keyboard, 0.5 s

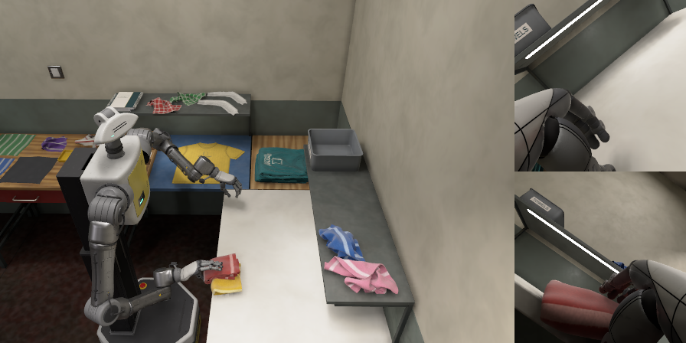R -199 1472 1166, 86 50 6, 50 -86 3, 104, tips 9 -10 133, 25 112 135, 7 113 135, -11 113 131. L -130 1382 1611, 25 97 -4, -95 25 17, 28, tips 15 -29 134, 25 -73 136, 6 -73 135, -11 -73 131. Base. Camera 1485, 0 61 80, 100 0 0

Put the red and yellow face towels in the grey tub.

R> d5 f1
